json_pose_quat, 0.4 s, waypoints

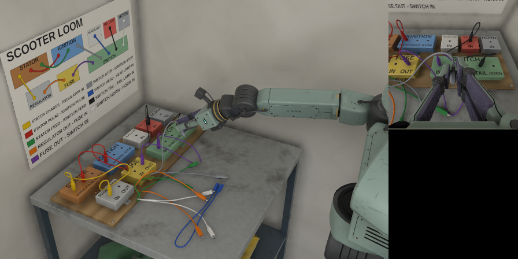R 849 -175 119, 80 16 -57, 20 -98 0, 10. Base. Camera 67 708 892, 53 -64 -56, -77 -64 -1
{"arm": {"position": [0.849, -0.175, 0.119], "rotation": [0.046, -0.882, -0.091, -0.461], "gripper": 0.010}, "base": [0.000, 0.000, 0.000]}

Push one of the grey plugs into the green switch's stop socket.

{"arm": {"position": [0.850, -0.174, 0.087], "rotation": [0.044, -0.883, -0.084, -0.461], "gripper": 0.000}}
